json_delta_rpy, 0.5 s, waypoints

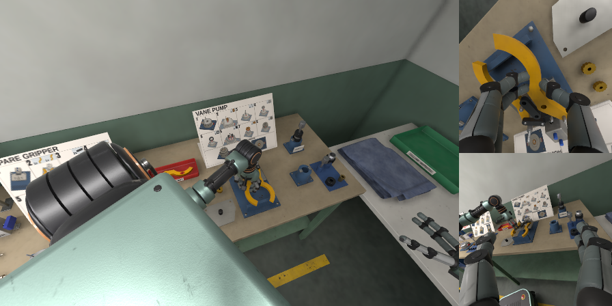R 600 -177 1147, 16 97 -16, 92 -21 -33, 126, tips 0 -75 146, 12 74 147, -12 74 147. L 452 299 964, 5 -4 -100, -47 88 -6, 13, tips 0 14 144, 12 -16 146, -12 -17 146. Base. Head 46 51. Camera 108 55 1701, 44 45 -77, 72 -70 0

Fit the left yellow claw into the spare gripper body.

{"right": {"position": {"x": -0.1, "y": -0.2, "z": -0.1}}, "left": {"position": {"x": -0.2, "y": 0.4, "z": -20.6}, "rotation": {"roll": 0.0, "pitch": -0.6, "yaw": 0.0}, "grip": 0.00, "thumb": {"thumb_x": 0.0, "thumb_y": -29.1, "thumb_z": -18.0}, "index": {"index_x": 0.0, "index_y": 27.1, "index_z": -13.4}, "middle": {"middle_x": 0.0, "middle_y": 24.9, "middle_z": -12.3}}, "base": {"forward": 0.1, "left": 0.0, "turn_left": 0.0}}
